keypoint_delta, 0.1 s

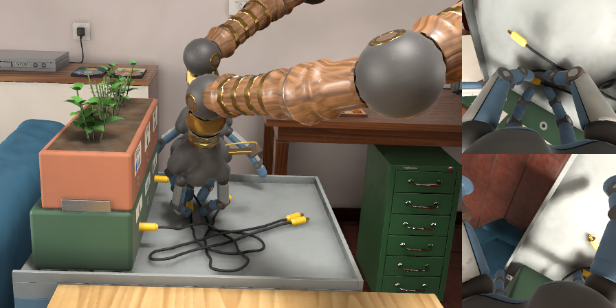R -44 475 1390, 4 98 17, -23 18 -96, 195, tips 0 -136 159, 137 0 162, 0 137 162, -139 0 162. L -60 481 1204, -10 89 44, 83 32 -46, 34, tips 0 27 179, 27 0 179, 0 -27 179, -27 0 179. Camera 510, 1 30 96, 100 -3 0

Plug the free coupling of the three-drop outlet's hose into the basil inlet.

R500506503t500500500i501500499m500501499r500500500 L500501500504501499496498503t500501500i501500500m500500501r499500500
